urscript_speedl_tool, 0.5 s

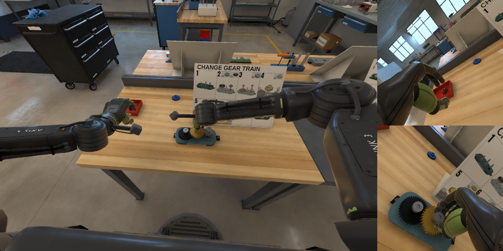R 39 500 404, 0 100 0, 0 0 100, 16, tips 10 28 124, 22 58 125, 4 60 125, -12 54 121, -27 56 110. L -230 401 393, 0 86 50, 1 50 -86, 34, tips 15 -22 124, 23 -72 126, 6 -72 126, -10 -41 66, -21 -39 59. Base. Head 4 50. Camera 574, 0 77 64, 100 0 0

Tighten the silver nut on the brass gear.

speedl(in_tool([-0.001, 0.001, 0.000, -0.01, 0.01, 0.18]), a=5) # right
rq_move(252) # right
set_thumb([0.001, 0.000, -0.002]) # right
set_index([0.000, 0.000, 0.000]) # right
set_middle([0.000, 0.008, 0.006]) # right
set_ring([0.000, 0.000, 0.000]) # right
set_little([0.000, 0.000, 0.000]) # right
speedl(in_tool([0.000, 0.000, 0.000, 0.00, 0.00, 0.00]), a=5) # left
rq_move(164) # left
set_thumb([0.000, 0.000, 0.000]) # left
set_index([0.000, 0.000, 0.000]) # left
set_middle([0.000, 0.000, 0.000]) # left
set_ring([0.000, 0.000, 0.000]) # left
set_little([0.000, 0.000, 0.000]) # left
set_base([0.000, 0.000, 0.000])
set_head([0.00, 0.00])
